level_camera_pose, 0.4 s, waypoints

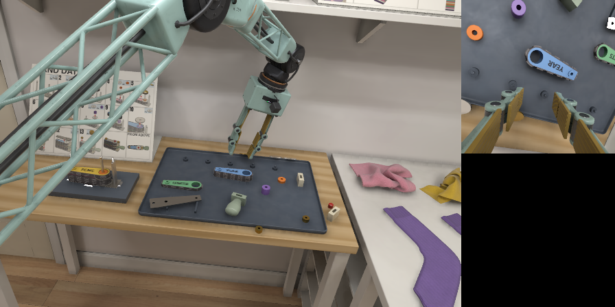R 84 571 984, -27 96 1, -95 -27 -18, 58. Base. Camera 644, 4 52 86, 100 -8 0
R521643496473596501405473482058 B500500500

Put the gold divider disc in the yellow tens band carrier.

R529646514471596503411474464058
